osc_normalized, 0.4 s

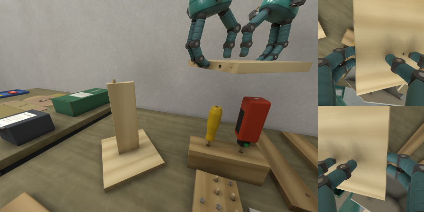R 537 -257 1081, -6 29 -96, 19 -94 -30, 50, tips 0 -34 145, 12 33 146, -12 33 146. L 511 -139 1077, 7 -30 -95, 20 -93 31, 50, tips 0 34 146, 12 -33 147, -12 -33 147. Base. Head 0 22. Camera 201 0 1068, 93 0 -38, 0 -100 0

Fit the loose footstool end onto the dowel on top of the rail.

[0.000, 0.000, 0.000, 0.000, 0.000, 0.000, 0.45, 0.000, 0.000, 0.000, 0.000, 0.000, 0.000, 0.000, 0.000, 0.000, 0.000, 0.000, 0.000, 0.000, 0.000, 0.000, 0.44, 0.000, 0.000, 0.000, 0.000, 0.000, 0.000, 0.000, -0.001, -0.006, -0.095, 0.402, 0.160, 0.000, 0.000]
